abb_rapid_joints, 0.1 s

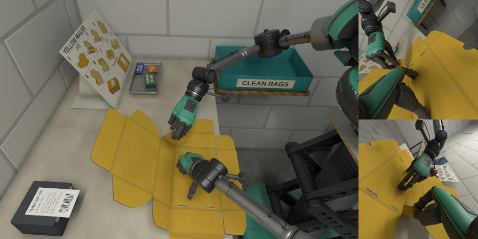R joints 57 42 -63 93 79 -41 -54, 566 -64 69, 43 10 -90, 11 98 16, 0, tips 12 39 124, 24 49 125, 5 53 124, -10 43 56, -22 42 51. L joints 67 43 -82 91 89 -40 -53, 519 69 14, 24 -2 -97, -7 100 -4, 96, tips 13 12 122, 24 -105 124, 6 -104 125, -10 -41 65, -21 -40 59. Torso joints 253. Base. Camera 545 483 670, 2 -72 -69, -100 -4 2
T_ROB_R: MoveAbsJ [56.6,41.7,-62.7,92.5,79.1,-40.6,-54.3], vmax, fine, tool0;
T_ROB_R: g_MoveTo 0.0;
T_ROB_R: Set_thumb [11.9,38.8,124.3];
T_ROB_R: Set_index [24.3,49.2,125.4];
T_ROB_R: Set_middle [5.2,53.2,124.1];
T_ROB_R: Set_ring [-9.9,43.0,55.9];
T_ROB_R: Set_little [-21.9,41.8,50.5];
T_ROB_L: MoveAbsJ [67.2,43.0,-82.1,90.9,88.6,-40.4,-52.5], vmax, fine, tool0;
T_ROB_L: g_MoveTo 96.0;
T_ROB_L: Set_thumb [12.8,11.7,122.5];
T_ROB_L: Set_index [23.8,-105.4,124.1];
T_ROB_L: Set_middle [5.9,-103.6,125.2];
T_ROB_L: Set_ring [-9.8,-40.6,64.9];
T_ROB_L: Set_little [-21.3,-39.5,58.7];
Set_torso [252.5];
Set_base [0.0,0.0,0.0];

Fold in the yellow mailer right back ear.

T_ROB_R: MoveAbsJ [50.6,46.1,-63.3,100.8,66.2,-29.7,-50.8], vmax, fine, tool0;
T_ROB_R: Set_thumb [19.2,59.4,116.6];
T_ROB_R: Set_index [20.2,37.5,120.5];
T_ROB_R: Set_middle [5.4,45.2,119.8];
T_ROB_R: Set_ring [-10.0,43.2,55.8];
T_ROB_R: Set_little [-21.5,41.8,50.5];
T_ROB_L: MoveAbsJ [66.7,42.1,-82.8,89.3,88.1,-40.2,-52.7], vmax, fine, tool0;
T_ROB_L: Set_thumb [14.8,9.0,123.6];
T_ROB_L: Set_index [24.0,-103.1,124.8];
T_ROB_L: Set_middle [5.9,-103.8,125.2];
T_ROB_L: Set_ring [-9.8,-40.6,64.5];
T_ROB_L: Set_little [-20.8,-39.6,58.3];
